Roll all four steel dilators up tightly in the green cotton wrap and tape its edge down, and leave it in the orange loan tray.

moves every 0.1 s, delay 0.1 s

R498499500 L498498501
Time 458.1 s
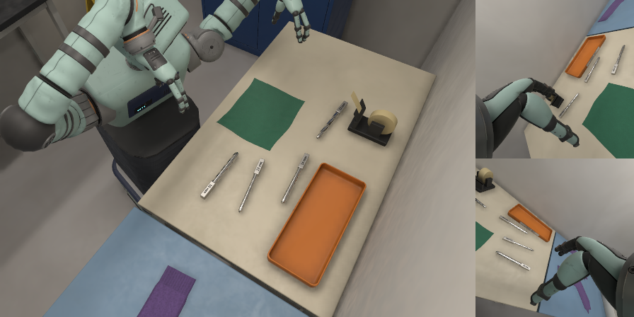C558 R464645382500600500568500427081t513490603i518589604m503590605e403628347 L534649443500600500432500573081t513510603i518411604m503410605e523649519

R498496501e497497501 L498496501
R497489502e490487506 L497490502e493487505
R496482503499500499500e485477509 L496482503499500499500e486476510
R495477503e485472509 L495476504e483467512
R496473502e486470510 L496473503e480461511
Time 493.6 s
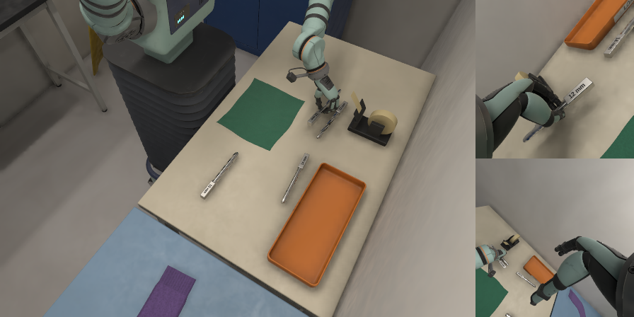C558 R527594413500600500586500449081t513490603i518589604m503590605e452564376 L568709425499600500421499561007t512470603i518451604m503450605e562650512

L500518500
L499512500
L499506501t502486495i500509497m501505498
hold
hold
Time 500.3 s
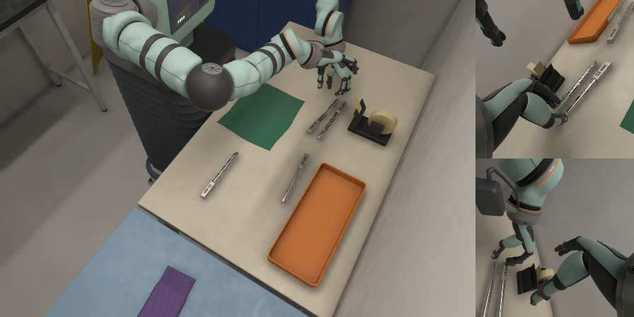C558 R569679426535593493592467519081t513490603i518589604m503590605e488625368 L578705442494600494434500575021t512477605i517444606m504444605e561648536

R477532489513529515500e502514503
R479525491509524512500e502511503
R482520493507520510500
R485514495505515507500
R489508497502511505500
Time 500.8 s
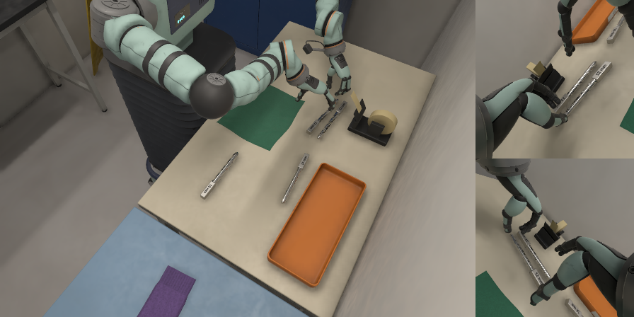C558 R557697421508600506593495465081t513490603i518589604m503590605e488632369 L578705442493600494434500575021t512477605i517444606m504444605e561648536

R493504498501506503500
R497501499
hold
hold
hold
hold
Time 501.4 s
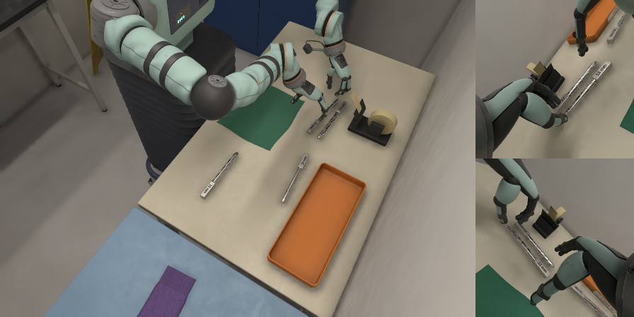C558 R554700420504600508589500455081t513490603i518589604m503590605e488633370 L578705442493600494434500575021t512477605i517444606m504444605e561648536

R498497500
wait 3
Lt500501500i500498500m500501500
Lt500508501i499490501m500506497
Lt500520501i498479501m500518481
R498498500 Lt500528500i496472499m501519467
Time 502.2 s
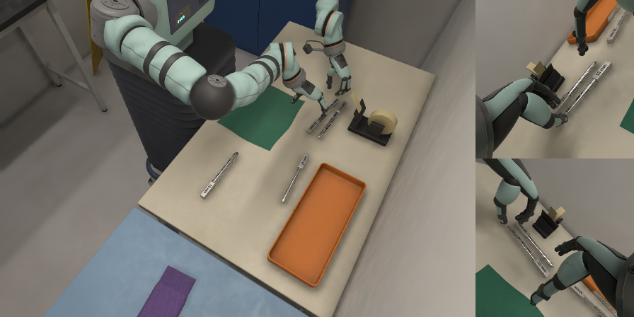C558 R554700420504600508589500455081t513490603i518589604m503590605e488633370 L578705443493600494434500575026t512481605i517438606m504447603e561648536

Lt500526498i496476497m501512464
Li498486497m501503476
Lt501508498i499495498m501501491
Lm500500496
hold
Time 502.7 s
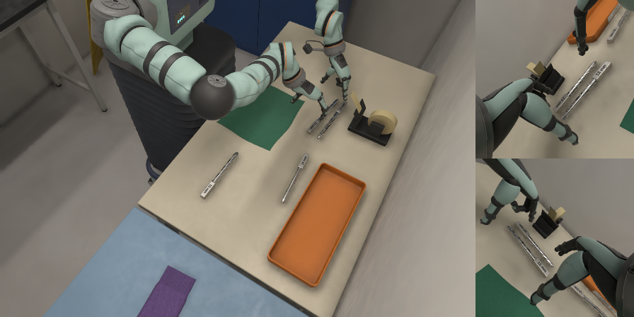C558 R554700420504600508590500455081t513490603i518589604m503590605e488633370 L578705443493600494434500575059t512509604i513412604m505463565e561648536

Rm500499500
Ri498500500m500487500 Lt500501500m500500499
Ri497500500m500460488
Ri496500500m501453471
Ri497500500m502462460
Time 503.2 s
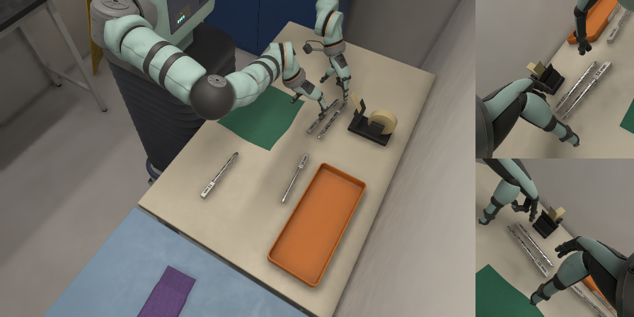C558 R554700420504600508589500455074t513490603i516589604m503564601e488633370 L578705443493600494434500575061t513511603i513411604m505463563e561648536

Ri498500500m502482467
hold
Rm500499494
hold
hold
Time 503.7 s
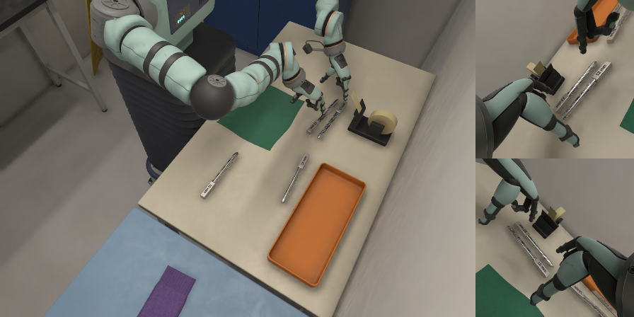C558 R554700420504600508589500455061t513489603i513589604m505537563e488633370 L578705443493600494434500575061t513511603i513411604m505463563e561648536

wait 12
R505506496t500502501i500498501 L502503497t500496501i500506501
R511515491t500507501i500493501 L506508495t500494501i500510498
R514519489t500510498i500490498 L508511494i499509498
R515518489t500510501i499493501m500500499 L508511493
R513517489t500520503i500482503m500500498 L506510494500499500500t500497501
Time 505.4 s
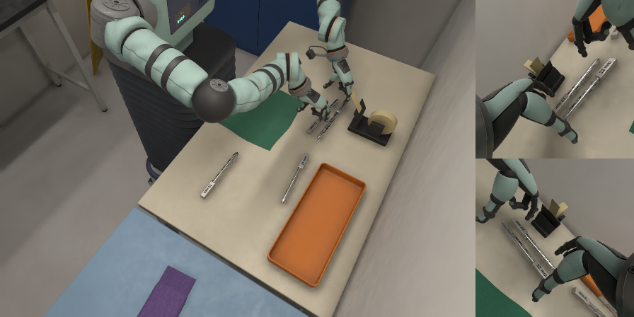C558 R559707416503600508589501455050t512496603i513580604m505537563e488637371 L581709440493600494434500575051t513506604i513421602m505463563e561650534

R511515491t500499501i499500498m501500500 L504508495
R505515495t500496498i500501496m500500501 L502510497t500498500
R501514498m500500501 L500513499t500498499
R499513499t500500497i500501499 L499513500
R499510500t501516501i501484499m500500498 L499511500t499498497i500501500
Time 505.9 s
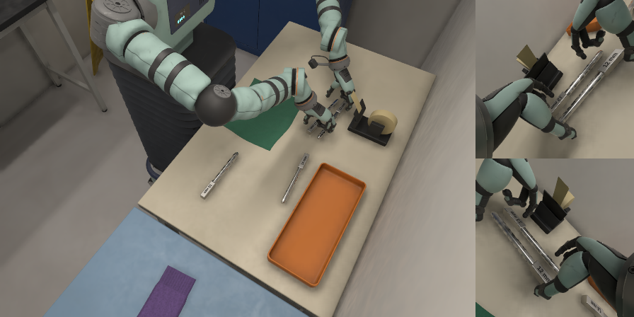C558 R564716413503600508590501455046t513499604i513578602m505537562e489644373 L583716439493600494433500575047t513502605i512421602m505463563e561654530

R499506500t500499500i500501500m500499500 L498506500t500497501i501505500m500500499
Rt500501500i500499500m500499500 Lt500501500i501500500
Rt500492496i500510499m500500501 Lt500499499i501500500
Rt500495496 Lt502501497i500497500
Ri500501496 L499499500t500500496i500501496m500500501
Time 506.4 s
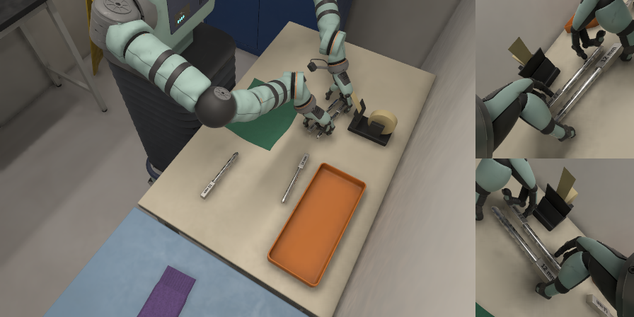C558 R564719413504600508590500455041t513502603i513576602m505536562e489646374 L583718439493600494433500575044t513500604i513423602m505463562e560656530

R498500500t500503494i500493490e502498502 L499501500t499496493i499507490
R498502500t500512490i500489490 L499502500t499488489i500511490
R499503500t500506498i500499501 L499503500t500492497i500501501m500500499
R499504500t500501498i500500499 L499503500t500496501i500501504m500500498
R499503500t500502496i500498498 L499502500t500495500i500506499m500500497
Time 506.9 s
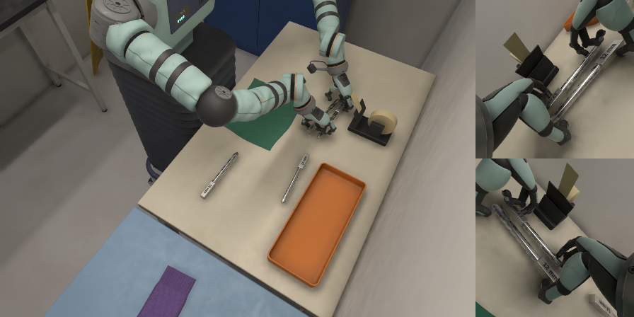C558 R564720413504600508589500455034t513508596i513571597m505537562e489647375 L583720439493600494433500575032t513491596i513430597m505463562e559657530

R498502500t500502495i500498495 L499503500t500493497i501508495m500500497
Rt500503496i500497497 L499504500m500500497
Rt500500499i500501500 Lt500496499m500500497
Rt500504499i501497499m500500499 Lt500502497i500497499m500500503
Rt500507499i501494499m500500497 Li499496499
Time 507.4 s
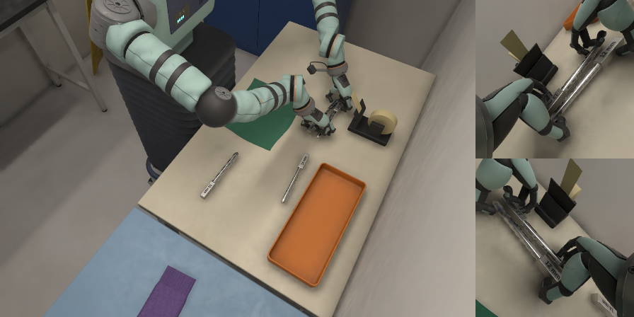C558 R564721413504600508589500455029t513510591i513568592m505537562e489647375 L583721439493600495433499575023t513486592i514437592m505463558e559658529

Lt500499498i500504500
Rt500507499i500494499m500500497 Lt501492499i501511500
Rt501506499i501495499m500500497 Lt501489500i501512500
Rt501505499i501495499 Lt501490500i500500499
Rt501504499i501496499m500500497 Lt501495500i500498499
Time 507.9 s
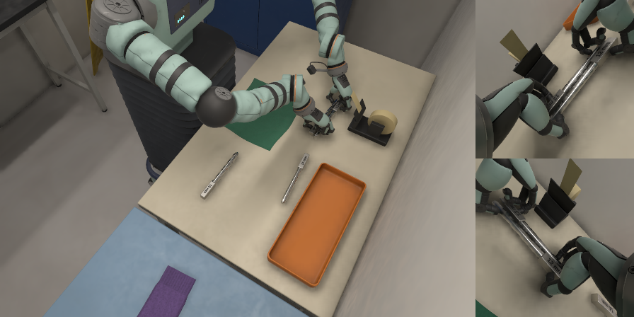C558 R564721413504600508589500455017t513519590i514560590m505537558e489647375 L583721438493600494433500575015t514481591i514442592m505464561e559658529

Rt500505499i500496499 Lt500503499i501504498
Rt500506499i500495499m500500497 Lt500502499i502509498m500500498
R500499500i501494499 Lt500499498i502511497m500500497
Rt501506499m500500498 Li501508498
Ri501494499m500501498 Lt500494499i501508498m500500497
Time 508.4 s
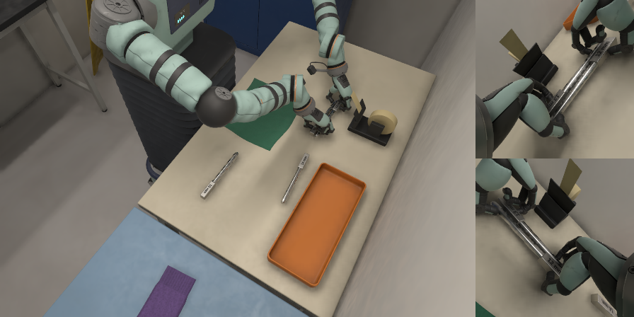C558 R564721413504600508589500455015t513520590i514559590m505537555e489647375 L583721439493600494433500575016t514482590i515444591m505463559e559658529

hold
Rt501507498i501494498 Lm500500497
hold
Lt499495498m500500498
Lm500500498
Lm500500498
Lm500499498
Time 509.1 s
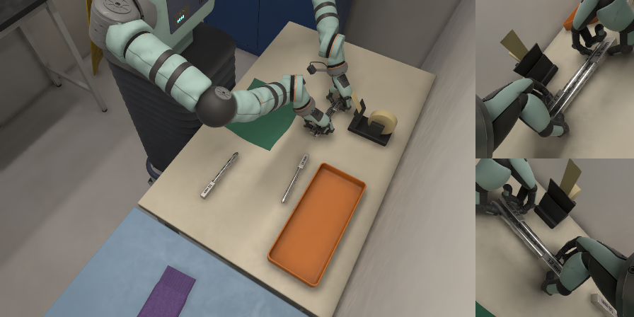C558 R564721413504600508589500455015t514520590i514559591m505538553e489647375 L583721439493600494433500575015t514481591i514444592m505463554e559658529

hold
Lm500499499
hold
hold
hold
hold
hold
hold
hold
hold
hold
hold
Ri501494499
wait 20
R499498500 L499499500
R499494500 L499494500
R499488500 L499488500
R499484500 L498484500t499495497
R497483501t501508497i501492497 L497483501e505489501
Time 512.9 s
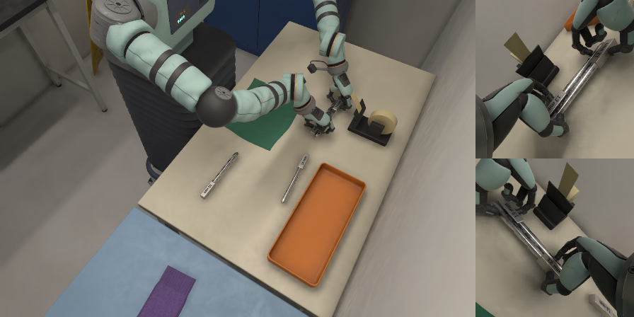C558 R564719413504600508589500455016t514520591i515559592m505538553e489646374 L583719439493600494433500574016t514481591i514443593m505462553e560657530

R493481505 L493480504
R489478508 L488478507
R484476509 L484476508
R479477509e496484492 L479478509500500500500
R471483507500499500500e492487488 L470483507500499500500
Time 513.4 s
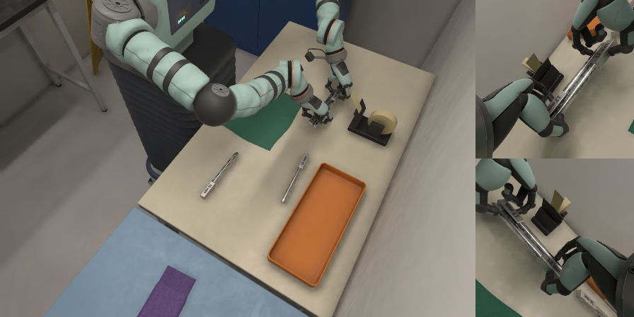C558 R560709416504600508589500455015t514520591i514559592m505538553e488640371 L579709441494600494433500574016t514481591i514443593m505462553e561651534

R463491504500498500500e487492484 L461490505
R459496501500497500500 L457496502501498500500t499495497
R458498499t500508498 L455498500
R457499500500498501500 L454499501500498501500
R457499501500497501500 L455499501500498501500
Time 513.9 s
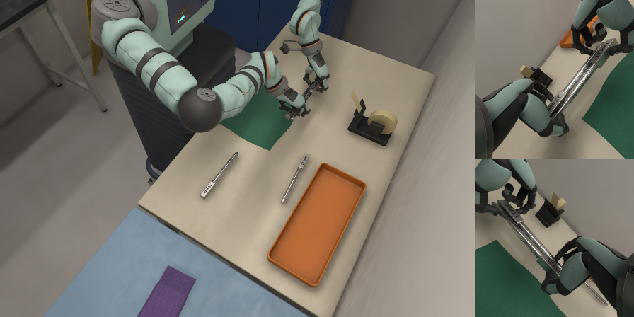C558 R541705417504600508591499458015t514520591i514559592m505538553e481636363 L559705443495600494431500572016t514481591i514443593m505462553e560652536

R459499501500497500500 L456499501500498500500
R460499500500498500500 L458498501500498500500
R467499500500498500500e486500491 L465498501e497512484
R475499501 L473499501501499501500
R486499501500499501500 L485499500
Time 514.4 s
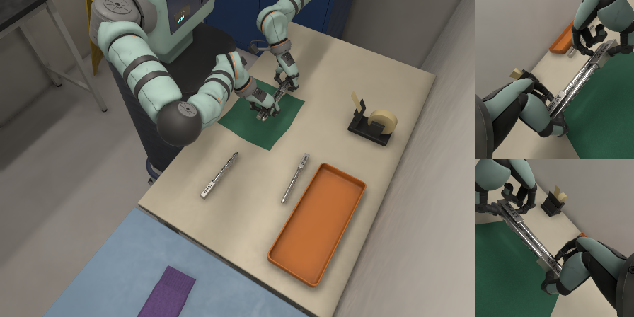C558 R520704417504600508593499462015t514521591i514559592m505538553e472637356 L537704444495600493428501569016t514481591i514443593m505462553e558661529

L495499500
hold
hold
hold
hold
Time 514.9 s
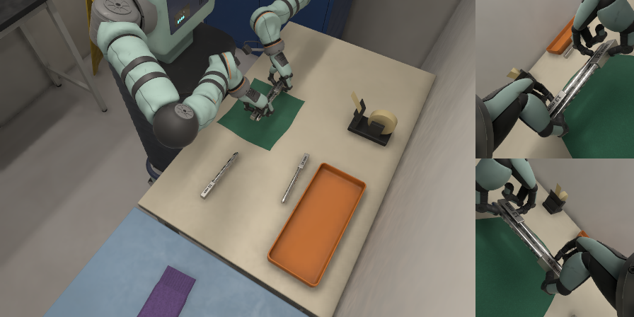C558 R516705417503600508593500463015t514521591i514559592m505538553e471637355 L534705444494600494427500569016t514481591i514443593m505462553e557663527

hold
hold
Lt498495497
hold
hold
hold
hold
hold
hold
hold
hold
hold
hold
hold
hold
Rt500507497i502492496
hold
hold
Ri501492496
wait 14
Rt499508498
hold
hold
hold
hold
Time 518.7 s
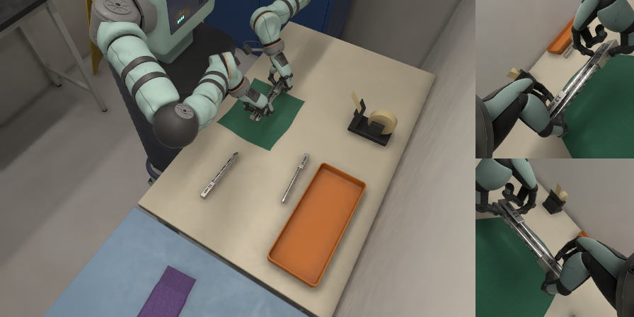C558 R516705417503600508593500463016t514520591i514558592m505538553e471638355 L534705444494600494427500569016t514481591i514443593m505462553e557663527

hold
hold
hold
hold
hold
hold
hold
hold
hold
hold
hold
hold
hold
hold
hold
hold
hold
hold
hold
hold
hold
Rt499508497
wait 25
Lt498495496
hold
hold
hold
hold
hold
hold
hold
hold
hold
hold
hold
hold
hold
hold
Ri502492496
hold
hold
hold
hold
hold
R499508500 L499508500500501500500
R498517500 L499518500
R498521500500500499500 L499522500
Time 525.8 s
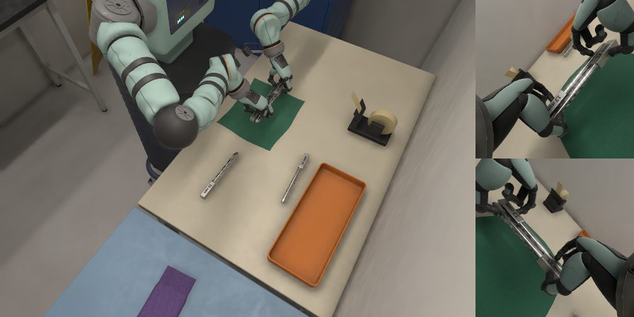C558 R516708417503600508593500462016t514520591i514559592m505538553e470639355 L534708444494600494427500569016t514481591i514443593m505462553e557663528

R498522500500501499500 L499522500500501500500
R499520500e500512504 L499519500
R499516500 L499516500
R499512501 L499512500i502510496
R499508501 L499508501500501500500
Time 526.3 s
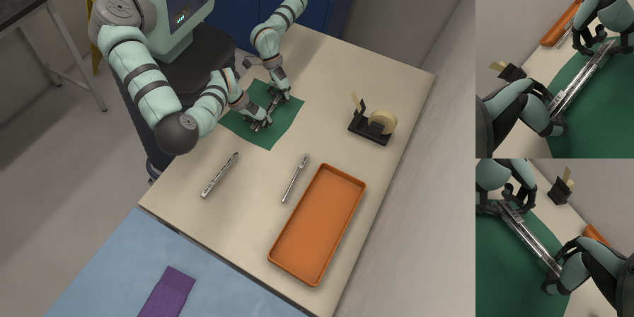C558 R516719417504600508592500461016t514520591i514559592m505538553e470647357 L534719443494600494428500569016t514481591i514443593m505462553e553669529

R499503500 L498503501
hold
Ri501492497 L499499500
hold
hold
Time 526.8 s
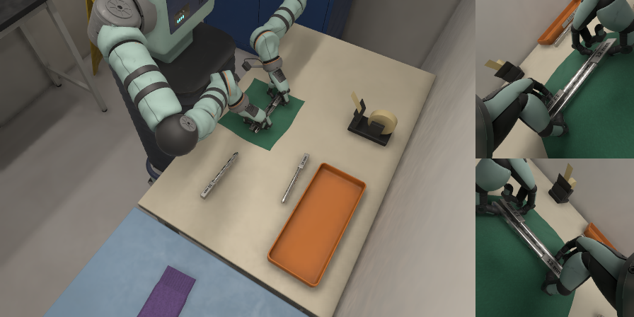C558 R516721417504600508592500461016t513520591i514558591m505538553e469649357 L534721443494600494428500570015t514480590i514443593m505462553e552670530

hold
Lt498496498
hold
hold
hold
hold
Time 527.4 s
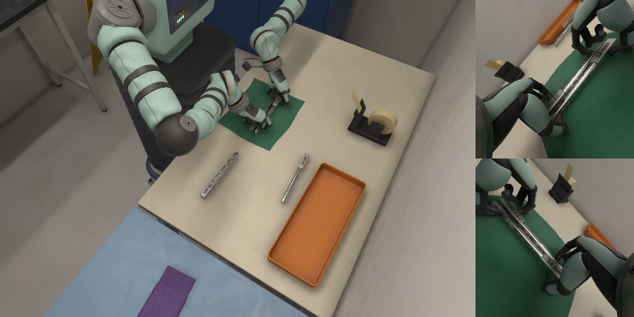C558 R516721417504600508592500461016t513520591i514558591m505538553e469649357 L534721443494600494428500570015t514480591i514443593m505462553e552670529

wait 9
Rt499505498i501495498 Lt498498499i501507498
Rt500501500i500499500 L499498500t499499500i500502500
Rt500499500i500501500 Lt500501500i500499500
Rt500498500i500502500 Lt500502500i500498500
Rt500497500i500502500 Lt500503499i500498499
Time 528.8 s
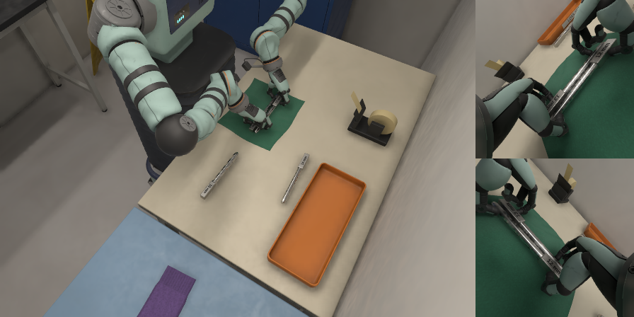C558 R516721417504600508592500462017t513519591i514559591m505538553e469649357 L534721443494600494428500570016t514481591i514442593m505462553e552670529

Rt499497500i499503500 Lt500503500i500498500
R499498501t499495500i499505500m500499502 Lt499506500i499493499m500501502
R499498501m500499506 Lm500501505
Rt500497500m500498506 Lt499503500i499495499m500502506
Rm500499506 Lt500501500m500501506
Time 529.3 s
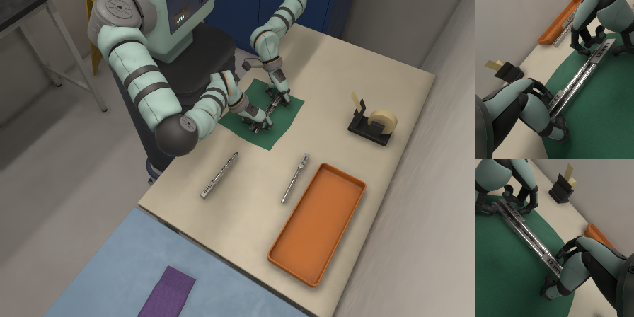C558 R516721417504600508592500462025t513513591i513565591m505536557e469649357 L534721443494600494428500570026t513487591i513434592m505463557e553670529

Rm500500504 Li500500499m500500505
R499497500m500501503 L499497501
R499495500 L499495501
R499492501 L499492500
R499488501m500500501 L499488500e505493497
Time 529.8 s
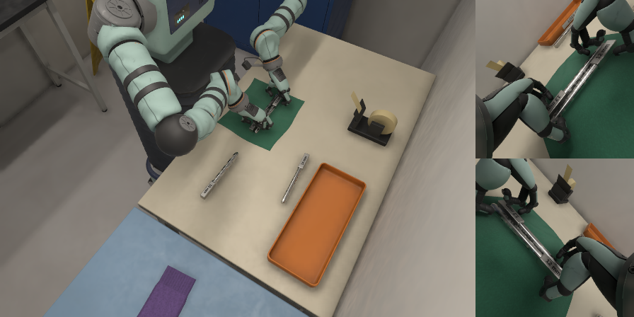C558 R516720417504600508592500462025t513513591i513565591m505537562e469648357 L534720443494600494429500570026t513487591i513434591m505464562e553670530

R499482501 L500482500
R500477500 L500477500
R499474500e503480497 L499474501
R499473501 L499473501
R499475501 L499475500
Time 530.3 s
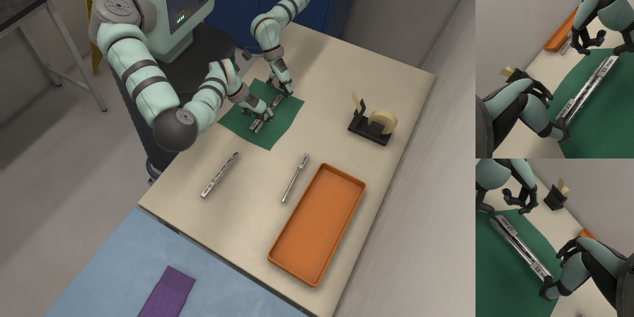C558 R516707417504600508592500462025t513513591i513565591m505537562e470640355 L534707443494600494428500570026t513487591i513434591m505463562e556664528

R499481500 L499482500
R500490500 L499490500
hold
R499499501
hold
hold
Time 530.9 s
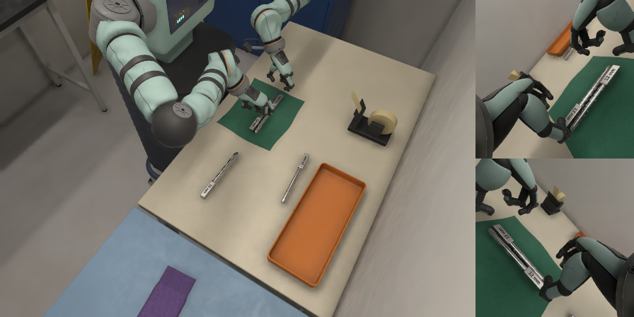C558 R516703417504600508592500462025t513513591i513565591m505537562e470636355 L534703443494600494428500570026t513487591i513434591m505463562e558662527

hold
Rt501499501i500502503m500500501
Rt501495508i500508510m499502513
Rt503487513i502517514m499512531
Rt500480511i503520510m498538540
Rt500482506i504513504m499550530
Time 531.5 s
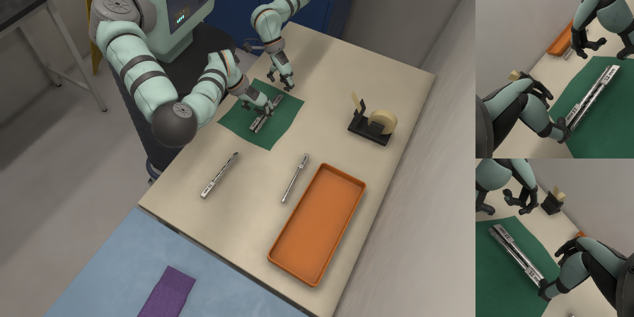C558 R516703417504600508592500462042t515505601i514578604m504540583e470637355 L534703443494600494428500570026t513487591i513434591m505463562e558662527

Rt499488501i502505500
Rt499495499i502502499m500523501
Rm500509499
hold
Rt499499500
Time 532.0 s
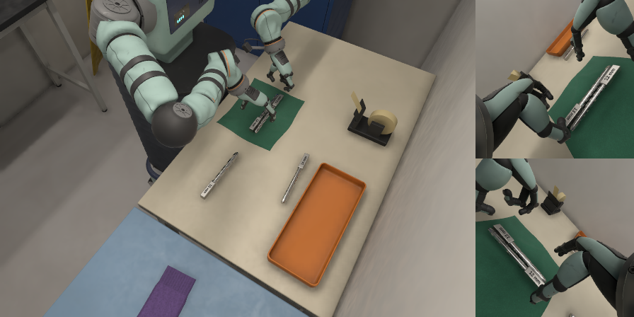C558 R516703417504600508592500462081t513490603i517586605m503589605e470637355 L534703443494600494428500570026t513487591i513434591m505463562e558662527

hold
R500499499t499507501i501500500m500497500
R506499491t500513501i500494500m500491500
R513499480499501501500t500516501i500490500m500487500
R520500470498502501500t500513500m500487500
R525500464498502501500t500512500i500492499m500488500e492488494
